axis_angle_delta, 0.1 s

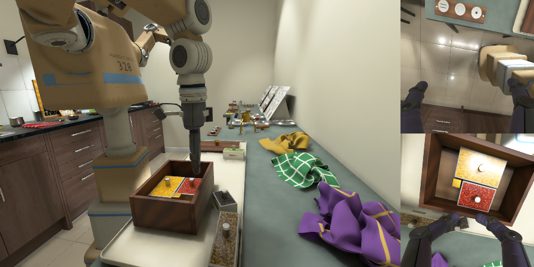R 364 -354 120, -1 4 -100, 0 100 4, 25, tips 0 -21 146, 0 21 146. L 242 418 278, 0 0 -100, 0 -100 0, 126, tips 0 75 146, 0 -74 147. Base. Camera 397 -759 295, -5 97 -24, 100 4 -5

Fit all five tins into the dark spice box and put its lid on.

right position: 4.3 -1.4 -0.5; rotation: -0.11 -0.08 0.99 10.1; gripper: 2.5; thumb: 0.0 0.0 0.0; index: 0.0 0.0 0.0
left position: 0.0 0.0 0.0; rotation: -0.98 0.06 -0.20 0.1
base: 0.0 0.0 0.0
